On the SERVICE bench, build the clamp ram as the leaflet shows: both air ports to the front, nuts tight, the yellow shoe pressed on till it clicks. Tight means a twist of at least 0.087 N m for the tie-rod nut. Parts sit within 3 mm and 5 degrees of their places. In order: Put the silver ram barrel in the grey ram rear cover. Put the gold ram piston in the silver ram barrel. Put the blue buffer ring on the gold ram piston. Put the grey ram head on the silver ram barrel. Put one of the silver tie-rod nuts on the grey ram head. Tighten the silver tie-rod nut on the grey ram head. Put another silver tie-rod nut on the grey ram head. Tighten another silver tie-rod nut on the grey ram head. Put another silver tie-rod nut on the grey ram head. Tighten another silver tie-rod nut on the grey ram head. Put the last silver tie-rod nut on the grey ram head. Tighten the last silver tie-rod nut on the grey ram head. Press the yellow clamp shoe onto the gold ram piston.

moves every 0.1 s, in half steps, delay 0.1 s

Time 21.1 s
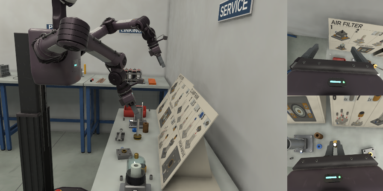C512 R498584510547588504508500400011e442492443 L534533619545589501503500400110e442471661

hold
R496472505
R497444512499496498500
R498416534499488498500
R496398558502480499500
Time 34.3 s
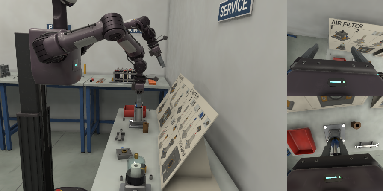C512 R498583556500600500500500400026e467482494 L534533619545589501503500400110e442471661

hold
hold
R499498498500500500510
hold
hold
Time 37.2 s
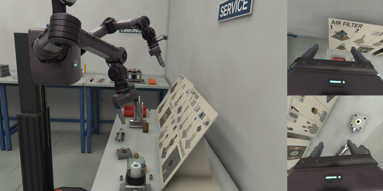C512 R490585489527596489418517446080e435491438 L534533619545589501503500400110e442471661

R478548409489542521500
R480550417489536518500
R484550427493530513500
R486544443493522508500
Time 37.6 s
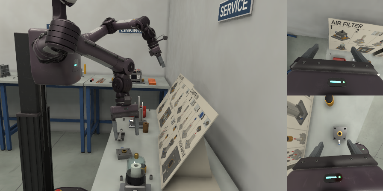C512 R486596470509597477404502471080e435495437 L534533619545589501503500400110e442471661

R491538464495514504500
R495524484
R496508495499502498500
hold
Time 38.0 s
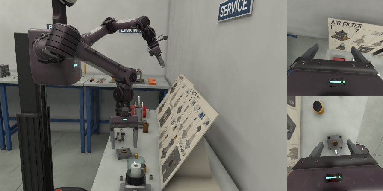C512 R484602465506597475403500477080e435498437 L534533619545589501503500400110e442471661

R498498501
hold
R498508501
R498524504
R498532504e511520504
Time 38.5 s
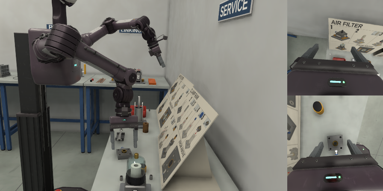C512 R484604465506597475403500477080e437499438 L534533619545589501503500400110e442471661

R498530501e511524504
R497520500e507520502
R498508501
hold
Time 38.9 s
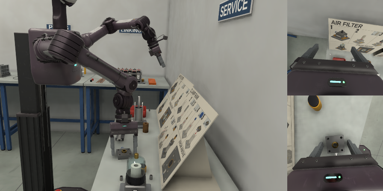C512 R484610465506597475403500477080e437503438 L534533619545589501503500400110e442471661

hold
R496498501500498500460
R497498500500498500460
R498498501500500500460
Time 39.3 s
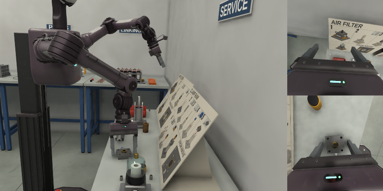C512 R484610465506597475403500476073e437503438 L534533619545589501503500400110e442471661

R498498501500502500460
R497498500500500500460
R497498500500500500490
R497498500500500500490
R498498501500500500490
hold
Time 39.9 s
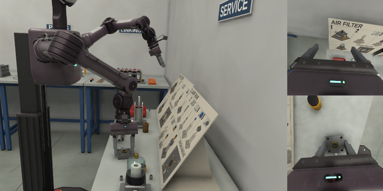C512 R484609465506597475403500477057e437503438 L534533619545589501503500400110e442471661

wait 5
R497498502
hold
hold
hold
R499476508500496500500
R500452520500492500500
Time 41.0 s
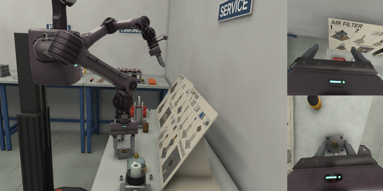C512 R484608466506597475403500476057e437502438 L534533619545589501503500400110e442471661

R506434544500484500500
R508424567500474500500
R510422586500466500500
R510428593500462500500e541450544
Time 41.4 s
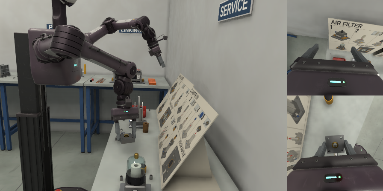C512 R487592480511597477409500458057e440496441 L534533619545589501503500400110e442471661

R512434592500456500500e541436554
R512438594500454500500e536436558
R510442596500452500500e532442559
R510444596500450500500e528448559
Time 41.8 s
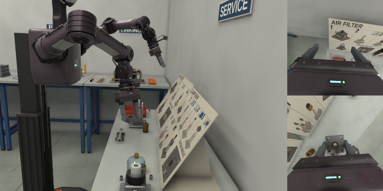C512 R490579501518597482429500429057e448482453 L534533619545589501503500400110e442471661

R512448599502450499500e521444564
R511452600502452499500e520452565
R510456603500452500500e521466564
R512460604500454500500e523476566
